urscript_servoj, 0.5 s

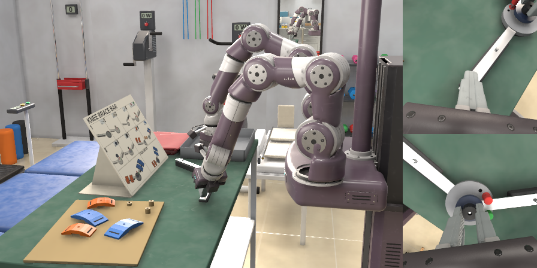R joints 4 22 31 101 0 26 121, 415 -216 51, 0 0 -100, 82 -57 0, 23. L joints -16 -4 83 79 112 28 32, 410 -13 32, 34 -55 -76, -85 -53 0, 0. Torso joints 684. Base. Camera 89 1379 614, 22 -94 -26, -98 -22 -2
servoj([0.0732, 0.3789, 0.5466, 1.7604, -0.0086, 0.4592, 2.1150]) # right
rq_move(194) # right
servoj([-0.2798, -0.0617, 1.4468, 1.3829, 1.9505, 0.4892, 0.5517]) # left
rq_move(255) # left
set_torso([0.684])
set_base([0.000, 0.000, 0.0000])

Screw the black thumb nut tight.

servoj([0.0738, 0.3793, 0.5477, 1.7549, -0.0003, 0.4619, 2.9081]) # right
rq_move(153) # right
servoj([-0.2828, -0.0509, 1.4477, 1.3762, 1.9508, 0.4863, 0.5533]) # left
set_base([0.000, 0.000, -0.0004])
